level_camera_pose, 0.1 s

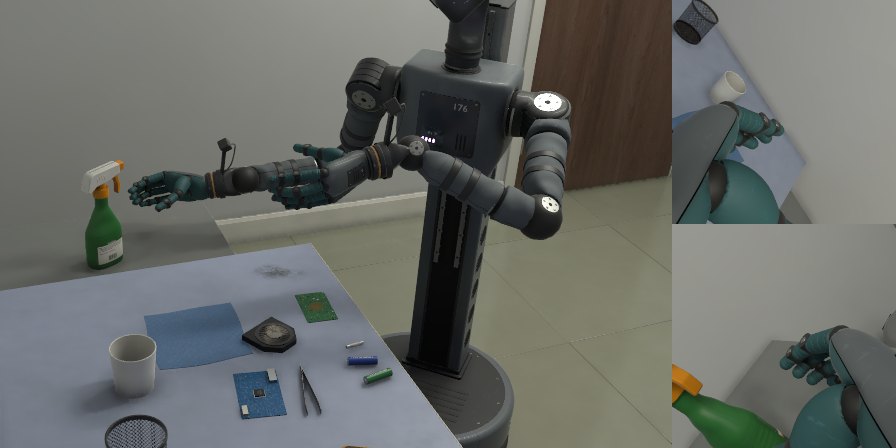R -355 967 1813, -66 20 -72, -74 -1 67, 76, tips 15 1 124, 21 92 126, 3 92 126, -13 92 122, -28 94 108. L -41 700 1464, -94 9 32, 31 -15 94, 96, tips 15 12 123, 21 -104 125, 4 -106 125, -13 -107 121, -28 -105 102. Camera 1078, 3 48 87, 100 -6 0
R411742703434520428426499567076t500500500i500500500m500500500r500500500l500500500 L490675616406509532531485594096t500500500i500500500m500500500r500500500l500500500

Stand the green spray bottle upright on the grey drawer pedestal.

R412741704434520428426499567076 L490675616406510532530485594096i500499499m500499500r500499500l500500501
